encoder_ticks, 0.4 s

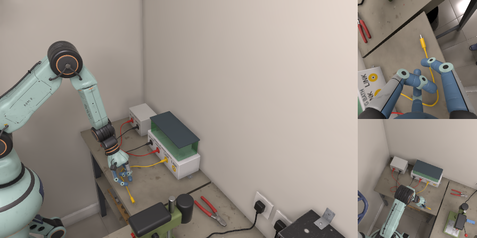R joints 7 35 128 -105 28 -26, 400 -170 69, 21 -49 -84, -46 71 -53, 26, tips 0 29 102, 15 9 147, -15 9 146. Torso joints 280. Camera 50 -990 1047, 48 66 -58, 83 -55 6
2126,2448,3504,854,2367,1757,26,0,29,102,15,9,147,-15,9,146,280

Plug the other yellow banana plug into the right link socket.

2093,2511,3551,736,2526,2048,26,0,28,102,15,9,147,-16,8,146,280
